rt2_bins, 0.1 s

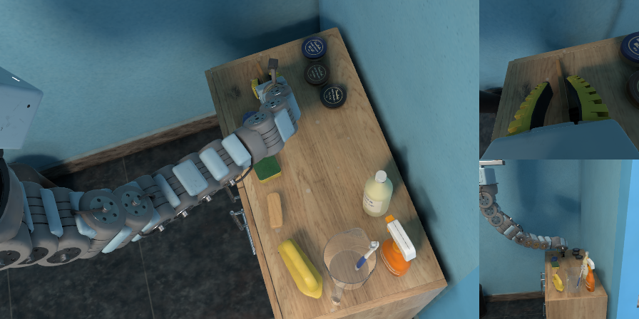R 604 453 37, -8 77 -63, 100 10 -1, 29. Base. Camera 548 -364 1375, -5 41 -91, 95 -26 -17

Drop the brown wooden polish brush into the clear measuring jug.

0 128 129 123 128 128 128 178 128 128 128
